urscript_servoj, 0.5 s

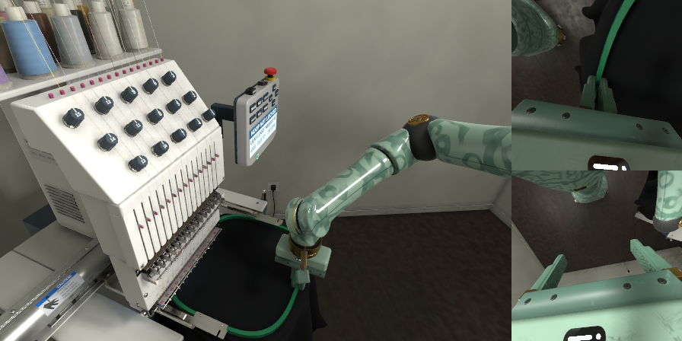R joints 143 2 -88 76 -87 130 -146, 281 45 1542, 0 0 -100, 0 100 0, 110. L joints 76 5 119 101 89 79 15, 236 544 990, 0 0 -100, 47 88 0, 8. Torso joints 534. Camera -179 690 1591, 83 -8 -55, -9 -100 2
servoj([2.4907, 0.0346, -1.5414, 1.3264, -1.5112, 2.2712, -2.5448]) # right
rq_move(0) # right
servoj([1.3289, 0.0958, 2.0833, 1.7614, 1.5519, 1.3785, 0.2556]) # left
rq_move(237) # left
set_torso([0.534])

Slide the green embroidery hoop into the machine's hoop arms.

servoj([2.4903, 0.0293, -1.5438, 1.3194, -1.5122, 2.2723, -2.5483]) # right
servoj([1.2965, 0.2025, 2.0271, 1.5359, 1.4687, 1.3980, 0.3868]) # left
rq_move(253) # left
